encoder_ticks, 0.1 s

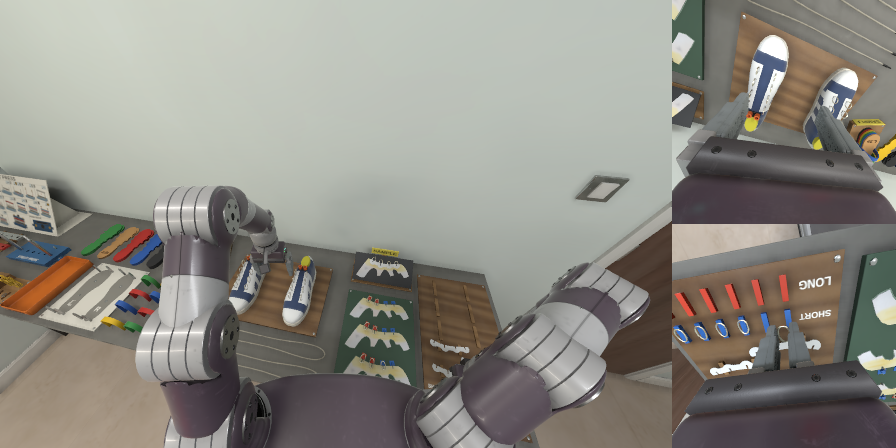R joints 56 50 24 127 0 -21 -47, 182 -370 50, 0 0 -100, 15 99 0, 17. L joints 4 26 15 101 0 38 -4, 455 213 251, 0 0 -100, 0 100 0, 94. Torso joints 810. Base. Camera 24 0 882, 72 2 -69, 2 -100 0
2685,2612,2324,3498,2046,1805,1509,17,2090,2346,2213,3197,2048,2485,2006,94,810,0,0,2048

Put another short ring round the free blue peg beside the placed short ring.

2561,2598,2358,3533,2047,1751,1605,15,2090,2346,2213,3197,2048,2485,2005,94,810,0,0,2048
